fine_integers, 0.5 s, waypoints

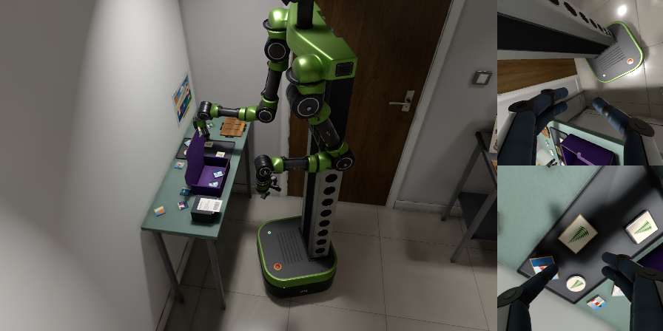R 504 -408 937, 5 8 -100, -49 87 4, 63, tips 0 -41 145, 12 40 146, -12 39 147. L 199 152 1022, -36 -49 -80, 54 59 -60, 36, tips 0 27 146, 12 -26 147, -12 -26 147. Base. Camera 438 1363 2364, -8 -72 -69, -99 16 -4
50395,-40835,93706,-7839,29671,931,6343,0,-4103,14521,1151,3961,14648,-1152,3939,14685,19921,15218,102180,-9907,-26433,9184,3582,0,2719,14574,1152,-2573,14684,-1151,-2573,14684,0,0,0

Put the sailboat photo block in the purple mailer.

56825,-45957,91656,-9041,29119,964,6339,0,-4073,14597,1152,3996,14650,-1152,3974,14687,19939,15198,102175,-9912,-26432,9188,3642,0,2746,14579,1152,-2620,14717,-1151,-2620,14717,3,8,0
